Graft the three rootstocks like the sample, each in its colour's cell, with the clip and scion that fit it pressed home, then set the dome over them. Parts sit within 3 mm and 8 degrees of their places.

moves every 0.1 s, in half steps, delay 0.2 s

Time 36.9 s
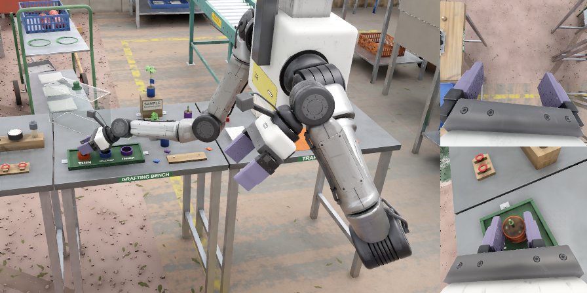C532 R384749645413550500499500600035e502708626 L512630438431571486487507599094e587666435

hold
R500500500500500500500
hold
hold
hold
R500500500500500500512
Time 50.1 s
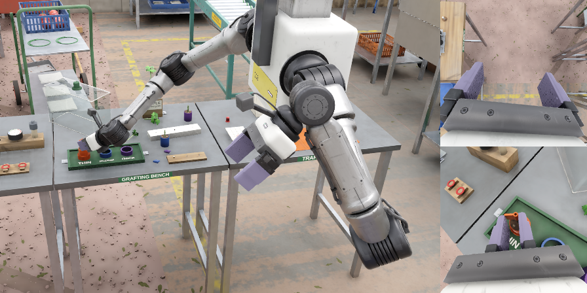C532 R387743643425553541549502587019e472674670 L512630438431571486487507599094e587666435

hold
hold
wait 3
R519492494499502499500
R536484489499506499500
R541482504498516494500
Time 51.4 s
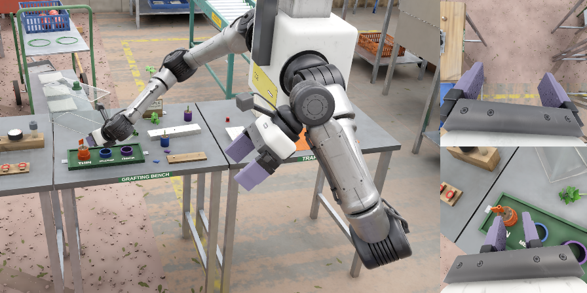C532 R397737647441560553568501573030e474672676 L512630438431571486487507599094e587666435

R544498565481558488500
R542502559479556489500
R534502547485546492500
R525502537488536495500
R529504539485540498500
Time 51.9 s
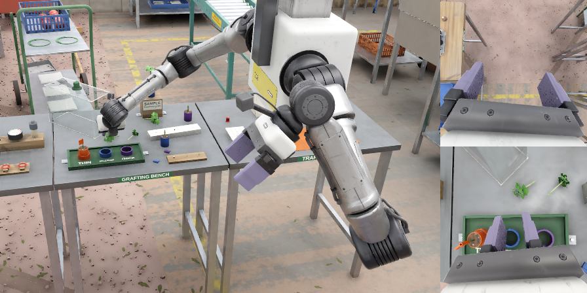C532 R409737664480576562595500530030e478671682 L512630438431571486487507599094e587666435

R535504549480548499500
R540508558477554499500
R540512558477558501500
R539516556477560504500
R539520556477558507500
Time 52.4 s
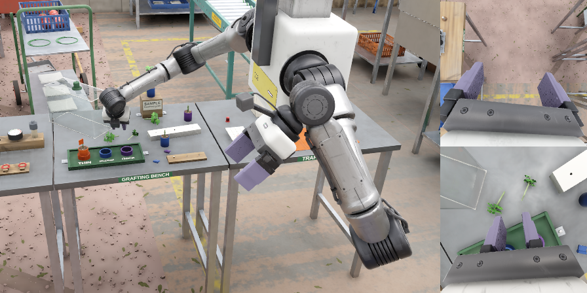C532 R418738677507586550599500486030e484669688 L512630438431571486487507599094e587666435

R531522547483548507500e527490527
R522520534487534506500
R510512515493518504500
R504504504499506501500
hold
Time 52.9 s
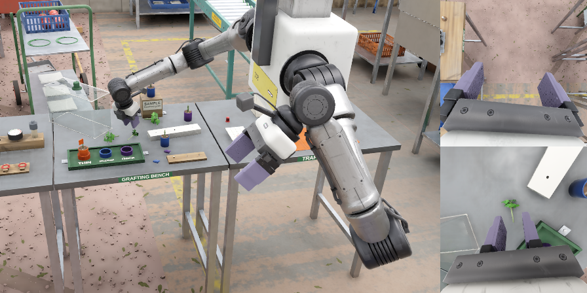C532 R426744689519594528584500445030e490668694 L512630438431571486487507599094e587666435

hold
R497508497487500509484
R492516494472500520500
R492524494460498527500
R489526491451498532500
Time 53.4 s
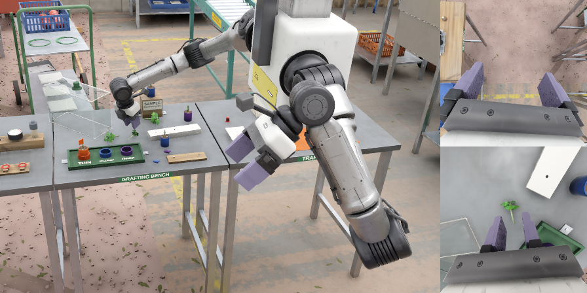C532 R426746688512598518583500444030e493668696 L512630438431571486487507599094e587666435

R488526489447500534500
R486524491450500534500
R489524494459500529500
R493526495470500521500
R497524497485500510500
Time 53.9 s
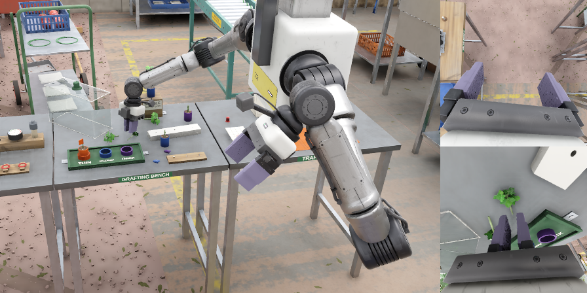C532 R423752686486596478583500445014e503670700 L512630438431571486487507599094e587666435

R499522499
R499514501
R500510500500500500500
hold
hold
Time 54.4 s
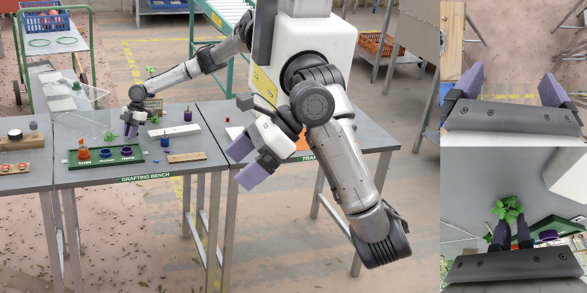C532 R422757686479593468583500445014e503675697 L512630438431571486487507599094e587666435

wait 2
R500500500500500500497
R500500500500500500497
hold
R500500500500500500497
R500500500500500500497
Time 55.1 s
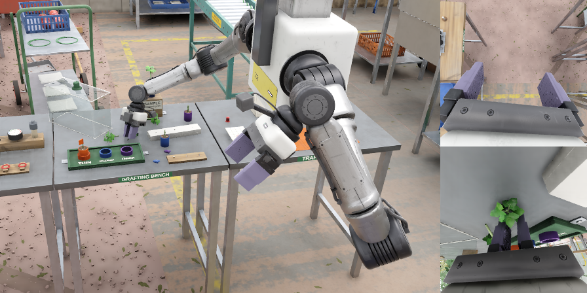C532 R422758686479592468583500445011e503675697 L512630438431571486487507599094e587666435

hold
R500500500500500500497
hold
hold
hold
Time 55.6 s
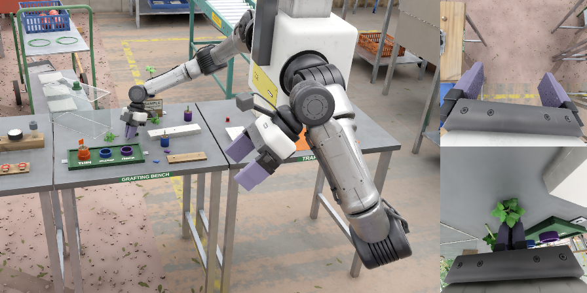C532 R422758686479592468583500445002e503675697 L512630438431571486487507599094e587666435

R500490500
R499472499
R493460493506490498500
R484460479513474494500
R474466464519462491500
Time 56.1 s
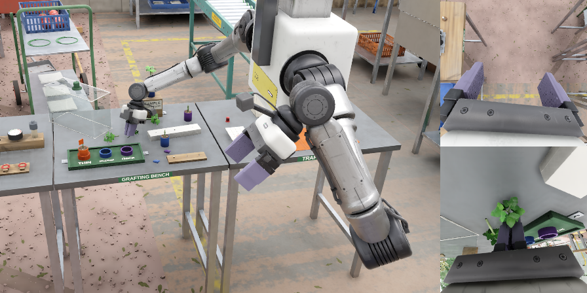C532 R421751685482594470586501450002e503672699 L512631438431571486487507599094e587666435

R470472457525454489500
R467476454526448490500
R466476455529448493500
R464476457530448498500
R463476455530448500500
